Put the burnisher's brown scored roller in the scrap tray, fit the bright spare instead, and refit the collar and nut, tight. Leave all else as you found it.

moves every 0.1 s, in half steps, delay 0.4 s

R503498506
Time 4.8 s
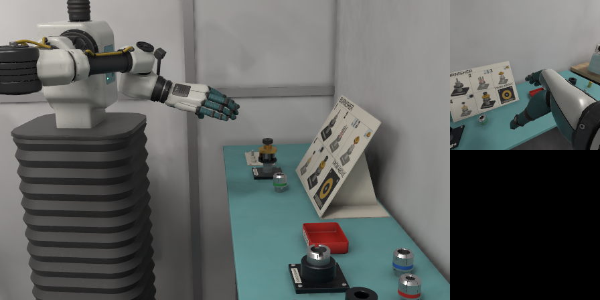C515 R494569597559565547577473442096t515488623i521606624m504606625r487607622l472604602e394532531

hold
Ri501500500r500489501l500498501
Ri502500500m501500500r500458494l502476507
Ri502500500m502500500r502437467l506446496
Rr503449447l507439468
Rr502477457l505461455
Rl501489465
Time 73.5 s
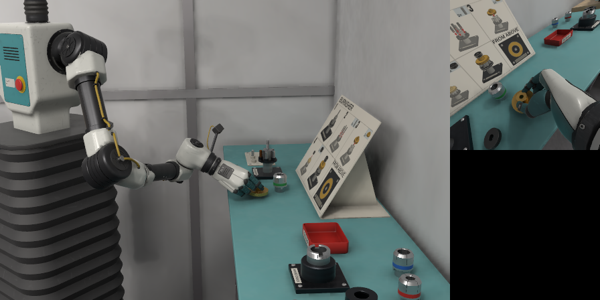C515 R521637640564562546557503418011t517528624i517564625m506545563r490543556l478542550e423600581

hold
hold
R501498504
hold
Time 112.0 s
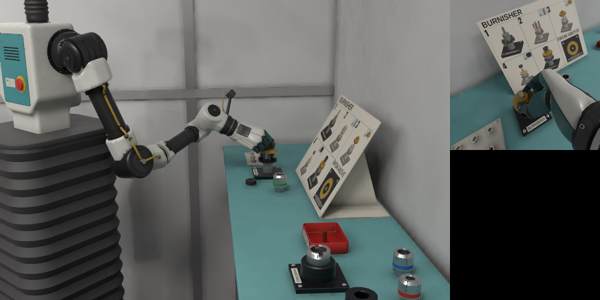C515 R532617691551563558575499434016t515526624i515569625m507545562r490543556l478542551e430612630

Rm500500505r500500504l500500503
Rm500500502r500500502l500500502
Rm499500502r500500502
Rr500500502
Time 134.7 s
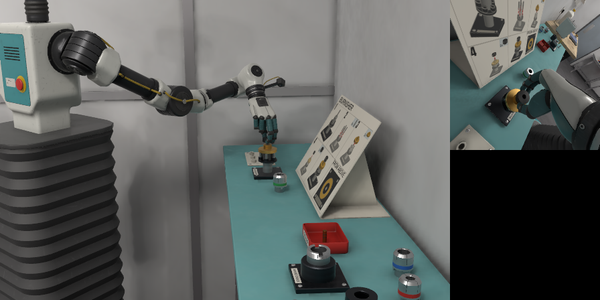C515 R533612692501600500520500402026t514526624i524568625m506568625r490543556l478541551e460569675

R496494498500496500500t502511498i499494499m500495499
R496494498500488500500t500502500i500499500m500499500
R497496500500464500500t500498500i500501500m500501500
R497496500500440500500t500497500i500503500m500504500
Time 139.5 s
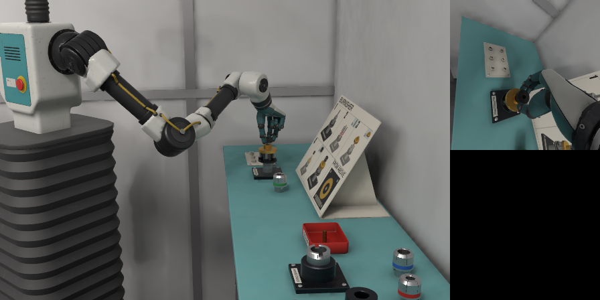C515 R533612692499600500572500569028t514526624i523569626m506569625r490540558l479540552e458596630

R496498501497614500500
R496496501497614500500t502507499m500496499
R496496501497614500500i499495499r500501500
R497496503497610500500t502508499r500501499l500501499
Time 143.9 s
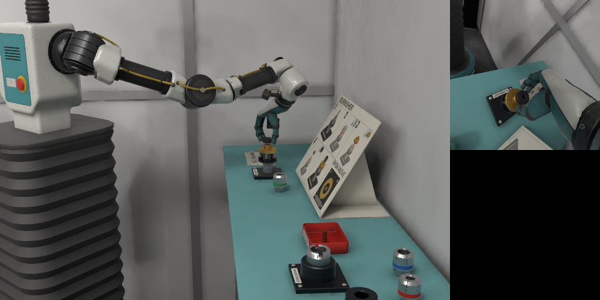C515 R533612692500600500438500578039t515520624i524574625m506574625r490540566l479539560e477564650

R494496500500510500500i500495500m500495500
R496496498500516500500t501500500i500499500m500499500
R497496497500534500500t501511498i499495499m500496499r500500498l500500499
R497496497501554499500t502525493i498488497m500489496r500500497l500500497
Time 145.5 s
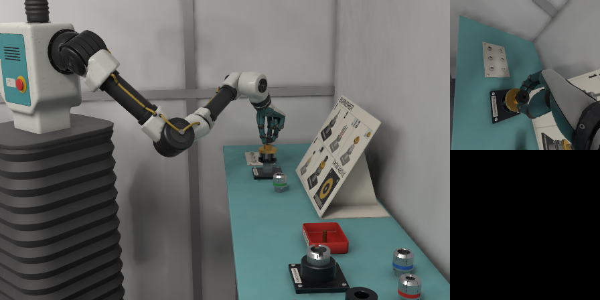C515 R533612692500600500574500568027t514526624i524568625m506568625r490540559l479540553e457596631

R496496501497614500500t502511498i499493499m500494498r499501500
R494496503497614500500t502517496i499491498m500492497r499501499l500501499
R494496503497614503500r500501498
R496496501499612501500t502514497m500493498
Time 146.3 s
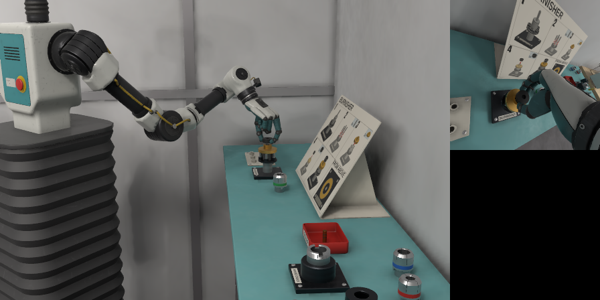C515 R533612692500600501572500431026t514526624i524567625m506568625r490543557l478541552e453586666

R494496500500524500500t502504499i499497499r500499502l501499501
Rt502503499m500497499r500499503l501499502
Rr500499503l501499503
Rt502507499i499495499m500495499
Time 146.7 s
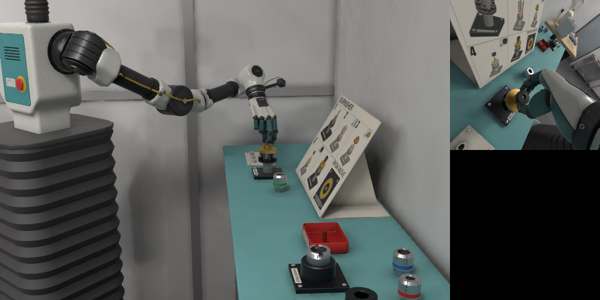C515 R533612692501600500520500402027t515526624i524568626m506568626r490543556l478542551e460569675

Rt501506499i500496499m500497499l500500501
R496496501500496500500t500501500i500499500m500499500r500500499l500500499
R497496500500484500500t500498500i500502500m500502500
R497496500500458500500t500496500i499504500m500504500l500500499
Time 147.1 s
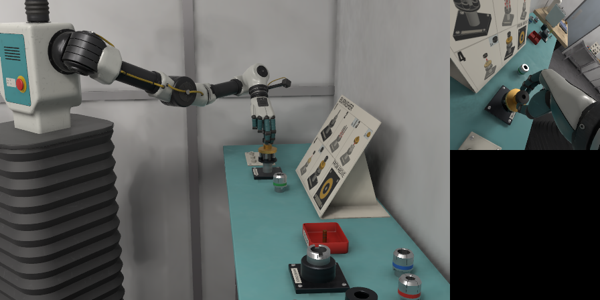C515 R533612692501600500514500401028t516525624i523568625m506568625r490541559l479540554e460568676

R497496500500436500500t500495500i500505500m500505500
R496498498500416500500t500497500
R496496498500402500500r500500502l500500502
R494496497500392500500t500499500r500500503l500500503
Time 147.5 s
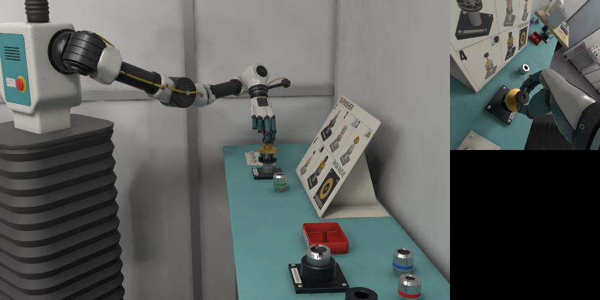C515 R533612692500600500521500402030t516524624i524570626m506569626r490541559l479540553e458573674

R496496498500386500500r500500504l500500503
R497496497499386499500l500500503
R497496497499386499500
R497496500500388500500r500500502
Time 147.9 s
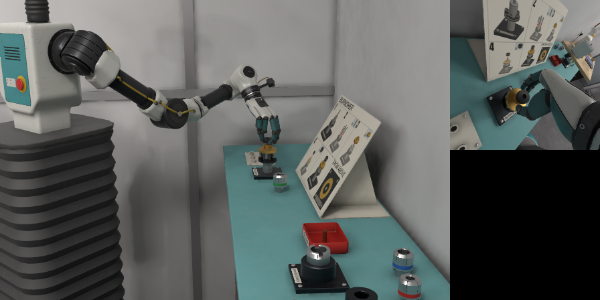C515 R533612692500600500572500430038t516521624i524574626m506574626r490541560l478540554e451590663

R497496500501386501500l500500501
R497496500503386500500
R499496499503386500500r500499501
R499496499501386501500l501499501
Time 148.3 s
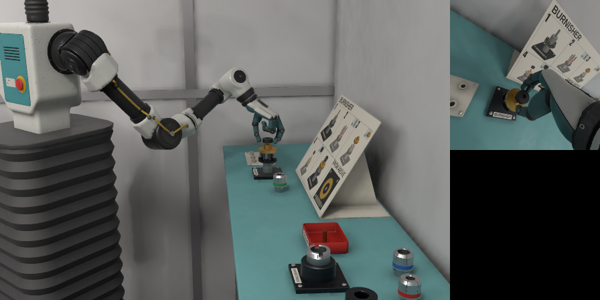C515 R533612692500600499600500500039t516520624i524574626m506574626r490541563l478540557e451598646

R499494499501388501500r500499501
R499494499501388501500
R500494500501390501500
R500494500501396501500
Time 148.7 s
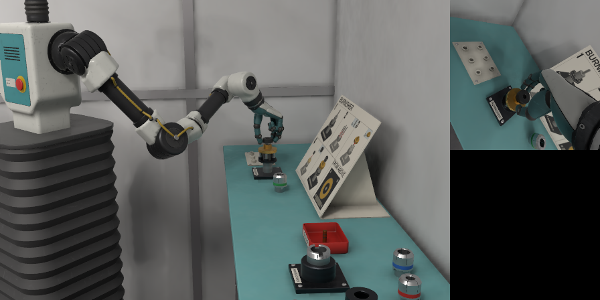C515 R533612692501600499572500569039t516520624i524574626m506574626r490541565l478540558e460594628

R499494501501402501500
R497494500501408501500
R497494500501420501500
R496494501500434500500
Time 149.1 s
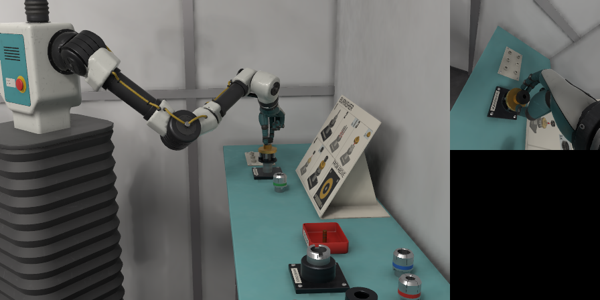C515 R533612691501600499506501600039t516520624i524574626m506574626r490540566l479539559e469583630

R494494500500454500500
R494494500499476499500
R494496497499492499500
hold
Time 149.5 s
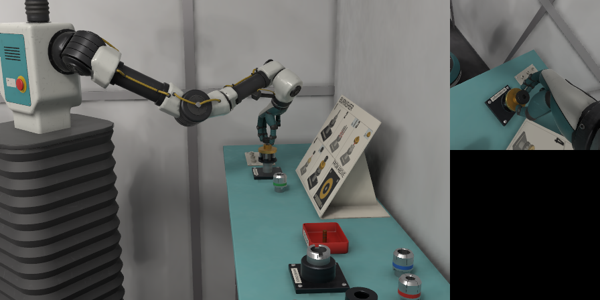C515 R534612692500600500450500587039t516520624i524574626m506574626r490540566l479539559e476569646

hold
hold
Rt499501500i500498499m500498499
R494494500500502500500t499504500i500494499m500494499
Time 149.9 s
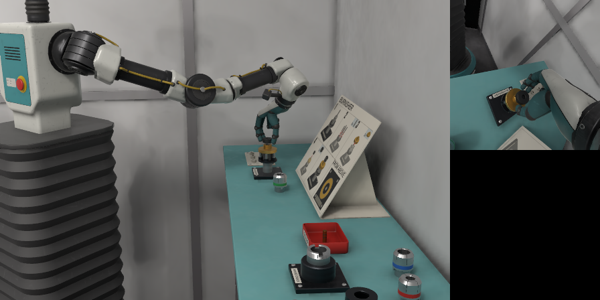C515 R533612692500600500437500578039t516520624i524574626m506574626r490540566l479539559e477564650

R494494500500506500500i500495500
R496496498500510500500t500504500i500496500
R496496498500516500500t501500500i500501500m500501500
R497498497500534500500t501515497i499494499m500494498r500500499l500500499
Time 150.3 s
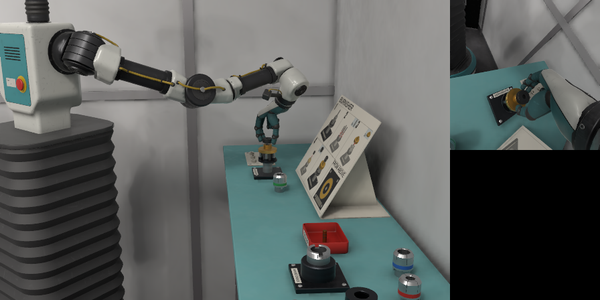C515 R533612692500600500437500578035t515521624i524572625m506572625r490540566l479539559e476564650

R496498498500554500500t503528491i498488496m500487495r500500497l500500497
R494498497501568499500t504535486i498482494m500483493
R494496500501584499500t504532486r500500497
R494496500500598500500t504529489i498484495m499484494r500500497l501501498
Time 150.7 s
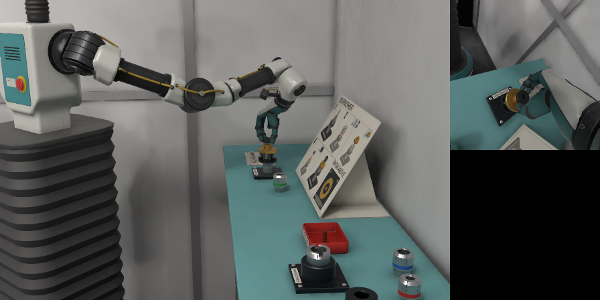C515 R534612692500600500448500585028t515525624i524569625m506569625r490540566l479539559e475570645

R493496501500608500500t504524492i497486497m499486496l501501498
R493496501501610499500t504520494i497489498m499489497r500500497l501501498
R494496503501612499500t504515496i498492498m500491497l500500498
R496498501501612499500t503510498i499494499m500494498r499500497l500500498
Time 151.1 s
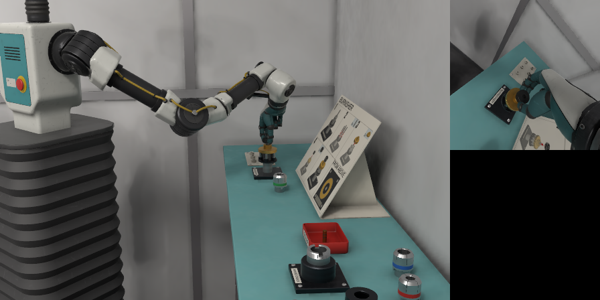C515 R533612691500600499499501600024t514528623i525567625m506568624r491540562l479540556e469583630

R496498501500612500500t503506499i499496499m501495499l500500498
R496498501500612500500t503505499i499497499m500497499r500501498l500501498
R496498501497614500500t502503499i499497499l500501499
R496498501497614500500r500502500l500501500
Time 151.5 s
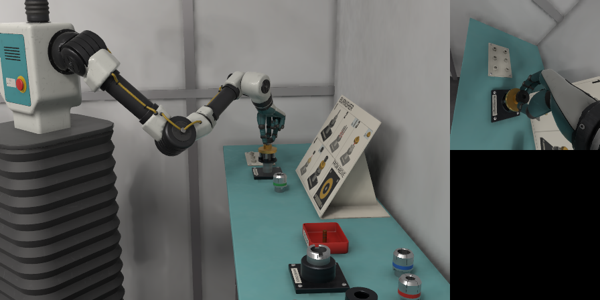C515 R533612692500600500567500574026t514527624i524568625m506568625r491540559l479540553e460594627

R496498501497614500500t501507499i499495499m500495499l500500501
R496498501497614500500t502513497i499492498m500493498
R496496501497614500500t502520494i499489497m500490496
R496496501499612501500t502518495i499490498m500491497r500501499l500500499
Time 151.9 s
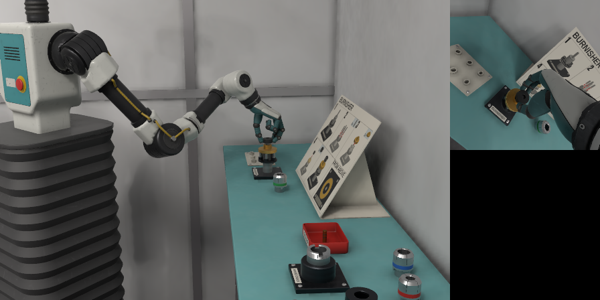C515 R533612692500600501600500508027t515526624i524569625m506568625r490541557l478541552e451599645

R496496501499608501500t502516496i498492498m500492498
R497496503499604501500t502515496m500493498
R496496501497592500500t502513497i499493498m500494498
R496496501499580501500t502511497i499494498
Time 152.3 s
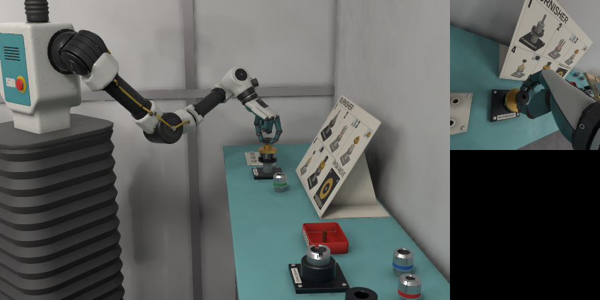C515 R533612692500600501578500438025t515527624i524567625m506567625r490542557l478541552e451590663

R496496501500554500500t502510498i499495499m500495498
R497496500500528500500t502509498
Rt502511498i499494499
Rt502512497i499493498m500494498r499501499
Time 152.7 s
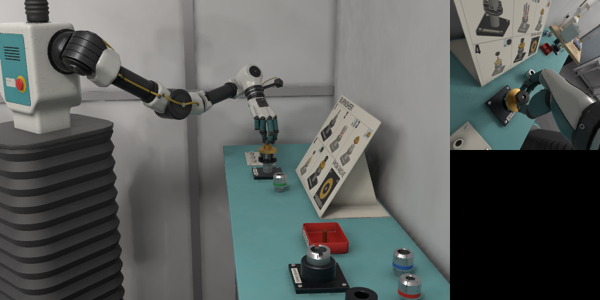C515 R533612692500600500526500403026t515526624i524568625m506567625r490543556l478541551e458573674

hold
Rt501511497
hold
Rt501512497l500501500
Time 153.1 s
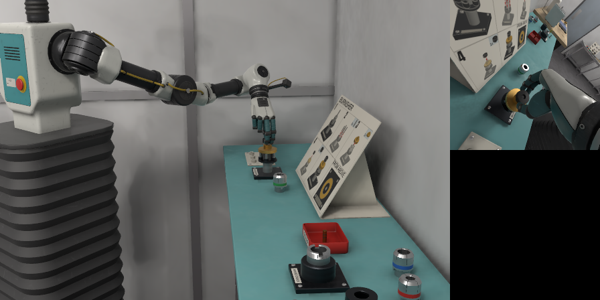C515 R533612692500600500514500401026t515526624i524568625m506567625r490543556l478541551e460567676

Rt502513497i499492499m500493498
Rt502514497
Ri499492498
Rt501512497i499493498
Rt501510497i499494498m501495498
Rt501506499i499497499m500497499
R497496500500496500500t500502500i500499500m500499500
R497496500500486500500t500499500i500501500m500501500
R497498500500460500500t500497500i500503500m500503500
R497498500500438500500t500495500i500505500m500505500r500500501
R496496498500416500500t500495500i500505500m500506500r500500503l500500503
R496496498500402500500i500503500r500498506l501499504
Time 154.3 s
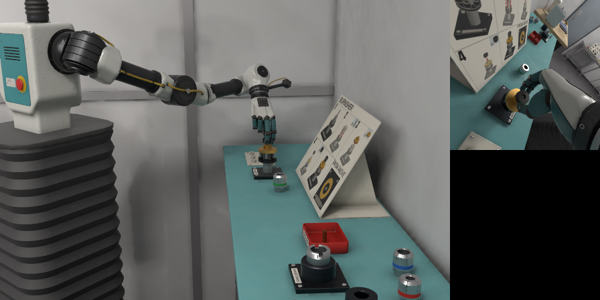C515 R533612692500600500518500402028t515525624i524569625m506568625r489544556l478542551e460569675

R494496497500392500500m501501500r500497507l501497506
R496496496501386499500l501498503
R497496497500386497500r500500502
R496496498499386499500r500500502l500500502
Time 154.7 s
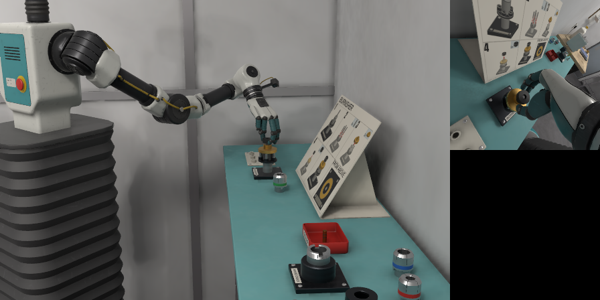C515 R533612692499600500563500423039t515520624i524574625m506575625r490543559l478542554e453585667

R497496500500388500500
R497496500500388500500
R497496500501386501500r500500501l501500501
R497496500501386501500
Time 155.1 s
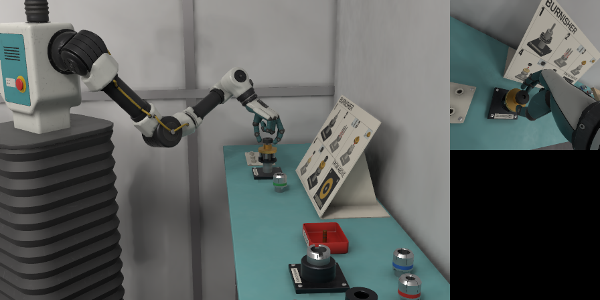C515 R533613692500600499599500489039t515520624i524574625m507574625r490541564l478540557e450597651

R499494499501388501500
R499494499501386501500
R499494499501386501500
R500494500503388503500
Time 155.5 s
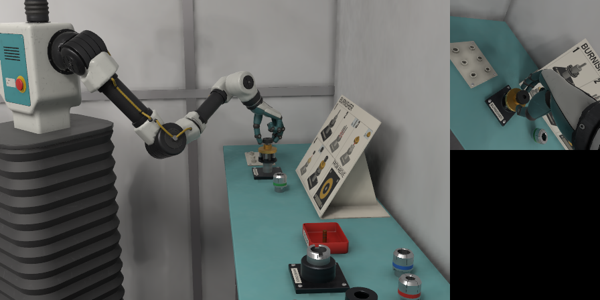C515 R533613692500600499580501560039t515520624i524574625m507574625r490541566l479540559e457597632

R500494500503396503500
R500494500501404501500
R499496501501410501500
R496494501500422500500
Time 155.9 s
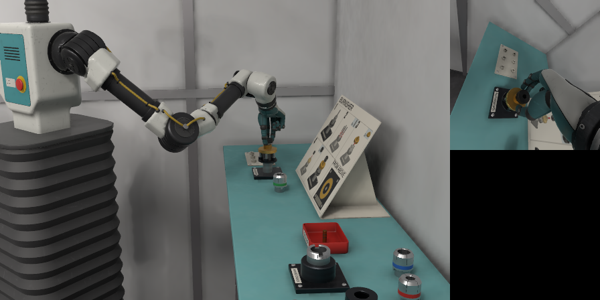C515 R533613691501600499516501599039t515520624i524574625m507574625r490541566l479540559e467586627

R496494501500434500500
R494494500500450500500
R493494498500472500500
hold
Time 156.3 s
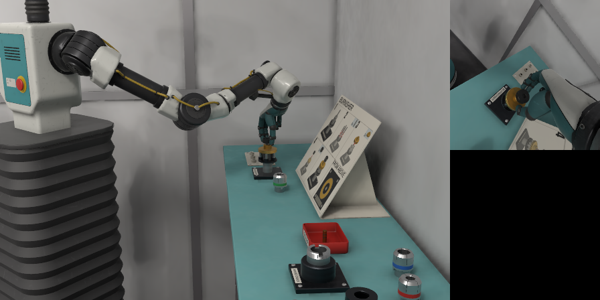C515 R534613692500600500457500590039t515520624i524574625m507574625r490541566l479540559e474573642

hold
hold
hold
hold
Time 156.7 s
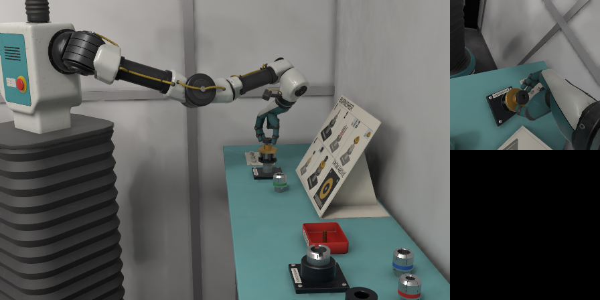C515 R534613692500600500437500578039t515520624i524574625m507574625r490541566l479540559e477564650

hold
R494494500
hold
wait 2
Rt500505500i500495500m500495500
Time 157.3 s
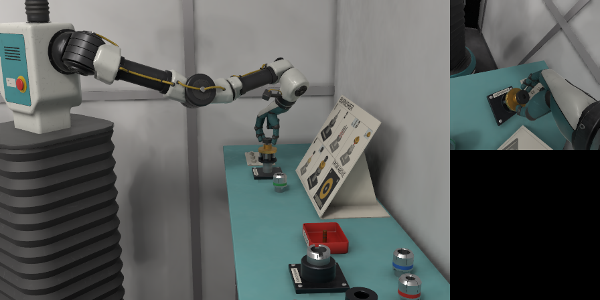C515 R534612692500600500438500578039t515520624i524574625m507574625r490541566l479540559e477564650

R494496500500504500500
R494496500500508500500i500495500m500495500
R496496498500516500500t499500500i500499500m500499500
R496496498500536500500t501511498i499494499m499494498r500500499l500500499
R496496498500556500500t503526492i498487496m499488495r500500497l500500497
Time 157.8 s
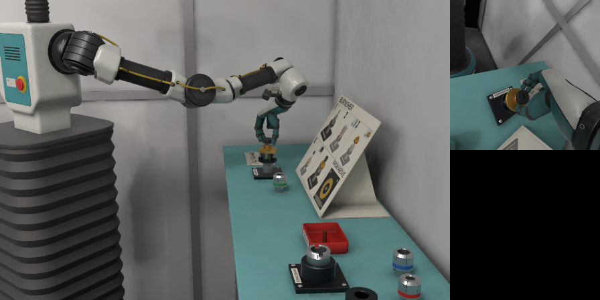C515 R534612692500600500438500579032t515523624i524571625m507570625r490541566l479540559e476565650

R494498497500568500500t504535486i497482494m499483493
R494496497501582499500t504530488i498485495m500486494r500500497
R494496500501596499500t504525491i498486496m500487495r500500497l501501498
R493496501501606499500t504522493i499487497m500488496l501501498
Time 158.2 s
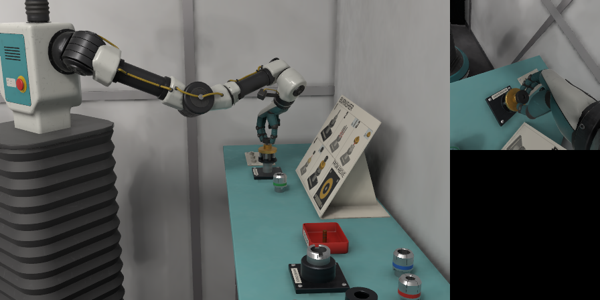C515 R534612692500600499457501590026t514526624i524568625m506567625r490541565l479540558e474573642

R493496501500612500500t504518495i499489498m500490497r500500497l501501498
R493496501500612500500t503514497i499492498m500493498l500500498
R494498503500612500500t503509498i498494498m500494498r500501497l500500498
R494498503501614499500t503506499i499495499m500496499l500500498
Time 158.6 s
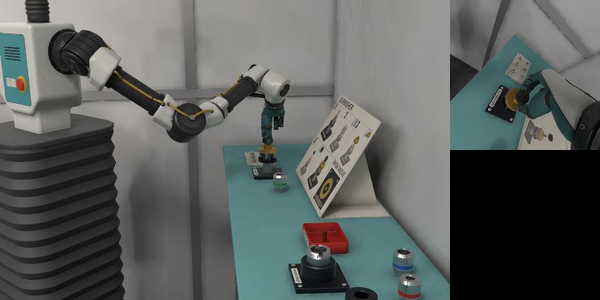C515 R533612691500600499517500599025t514527624i524568625m506567625r490541561l479540555e467586627

R496498501499614499500t503505499i499496499m500497499r500501498l500501498
R496498501499614499500t504506499m500496499r500501499
R496498501497614500500t503508499i499494499m500495499r500501499
R496498501497614500500t503510498i499493499m500494498r500501499
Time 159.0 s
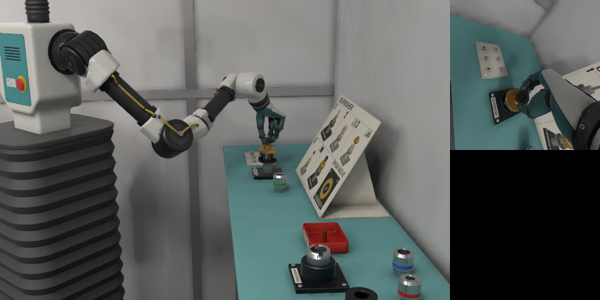C515 R533612692500600501579500561027t513526624i524569625m506568625r490541558l478541553e457596630

R494498503499614501500t502511497
R496498504499612501500t502510498i499494499
R497498503497612500500t502508498i499495499m500496499
R497496503497608500500t502507499
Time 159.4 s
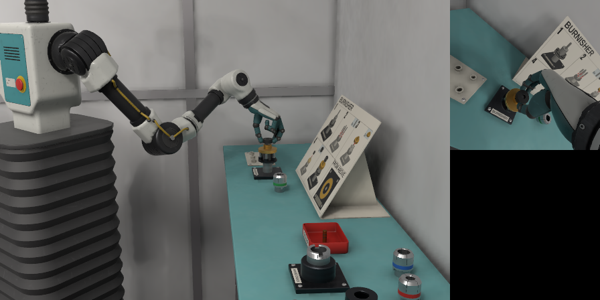C515 R533612692500600501599500489027t515526624i524569626m507568625r490542557l478542551e450598650

R497496503499602501500i499496499m500497499
R497496503499592501500t503507499
R496496501499580501500
R496496501499556501500t504506499i500497499r500500501l500500501
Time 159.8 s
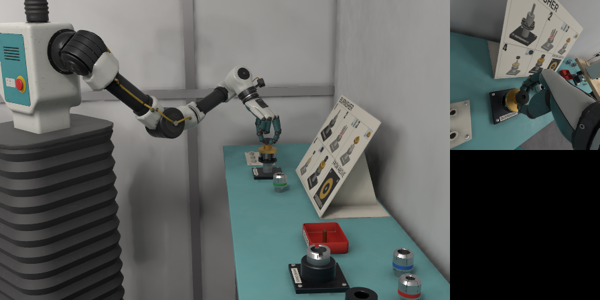C515 R533613692501600501565500424027t514526624i524568626m507567625r490543556l478542551e453587666

hold
R496496501499508501500
Rt504508498i499495499m499496499
Rt504510498i499494499m499495499r500500499l501500499
